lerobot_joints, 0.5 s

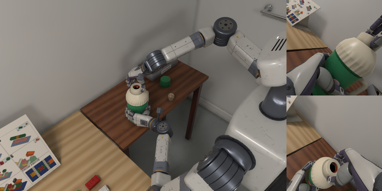R joints 106 15 -108 88 72 -59 68, 620 27 233, -1 1 -100, 97 23 -1, 52, tips 15 13 124, 21 80 126, 4 79 125, -13 73 122, -28 76 109. L joints 21 17 -53 97 -46 -57 156, 614 30 85, 78 -57 -25, -59 -81 -2, 96, tips 18 13 123, 23 -109 122, 6 -108 125, -10 -107 121, -28 -102 104. Torso joints 668. Base. Camera 7 562 1010, 51 -48 -72, -71 -71 -3
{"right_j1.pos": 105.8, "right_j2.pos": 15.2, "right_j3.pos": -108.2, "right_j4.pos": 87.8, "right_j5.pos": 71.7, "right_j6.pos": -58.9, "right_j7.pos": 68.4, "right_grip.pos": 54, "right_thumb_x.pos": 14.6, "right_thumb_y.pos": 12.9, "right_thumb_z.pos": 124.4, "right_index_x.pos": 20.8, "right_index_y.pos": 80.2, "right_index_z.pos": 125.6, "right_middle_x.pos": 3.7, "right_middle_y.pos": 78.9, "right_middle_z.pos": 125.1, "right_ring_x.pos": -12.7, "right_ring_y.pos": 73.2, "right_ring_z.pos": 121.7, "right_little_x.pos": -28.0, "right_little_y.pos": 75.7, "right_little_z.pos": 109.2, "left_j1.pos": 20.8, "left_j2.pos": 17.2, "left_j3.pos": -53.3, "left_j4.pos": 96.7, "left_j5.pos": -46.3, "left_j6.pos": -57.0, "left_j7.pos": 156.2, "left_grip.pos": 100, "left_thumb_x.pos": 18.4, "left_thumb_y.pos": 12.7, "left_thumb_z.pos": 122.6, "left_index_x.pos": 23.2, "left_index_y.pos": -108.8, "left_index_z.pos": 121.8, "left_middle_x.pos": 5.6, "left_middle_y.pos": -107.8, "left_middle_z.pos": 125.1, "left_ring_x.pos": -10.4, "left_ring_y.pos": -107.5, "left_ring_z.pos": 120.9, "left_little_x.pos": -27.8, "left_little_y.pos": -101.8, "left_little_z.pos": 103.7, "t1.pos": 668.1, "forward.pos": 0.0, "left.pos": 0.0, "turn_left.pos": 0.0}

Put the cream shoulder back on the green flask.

{"right_j1.pos": 101.6, "right_j2.pos": -4.3, "right_j3.pos": -105.6, "right_j4.pos": 64.1, "right_j5.pos": 75.4, "right_j6.pos": -98.0, "right_j7.pos": 116.7, "right_grip.pos": 38, "right_thumb_x.pos": 19.3, "right_thumb_y.pos": 45.9, "right_thumb_z.pos": 117.4, "right_index_x.pos": 19.5, "right_index_y.pos": 61.0, "right_index_z.pos": 122.6, "right_middle_x.pos": 4.0, "right_middle_y.pos": 68.9, "right_middle_z.pos": 123.1, "right_ring_x.pos": -12.7, "right_ring_y.pos": 73.1, "right_ring_z.pos": 121.7, "right_little_x.pos": -27.9, "right_little_y.pos": 75.5, "right_little_z.pos": 109.2, "left_j1.pos": 20.7, "left_j2.pos": 17.0, "left_j3.pos": -53.2, "left_j4.pos": 96.2, "left_j5.pos": -45.4, "left_j6.pos": -56.9, "left_j7.pos": 156.5, "left_grip.pos": 95, "left_thumb_x.pos": 14.7, "left_thumb_y.pos": -29.1, "left_thumb_z.pos": 123.5, "left_index_x.pos": 20.9, "left_index_y.pos": -74.1, "left_index_z.pos": 126.9, "left_middle_x.pos": 5.2, "left_middle_y.pos": -83.5, "left_middle_z.pos": 126.1, "left_ring_x.pos": -10.4, "left_ring_y.pos": -93.7, "left_ring_z.pos": 123.8, "left_little_x.pos": -27.9, "left_little_y.pos": -101.9, "left_little_z.pos": 104.0, "t1.pos": 667.2, "forward.pos": 0.0, "left.pos": 0.0, "turn_left.pos": 0.0}
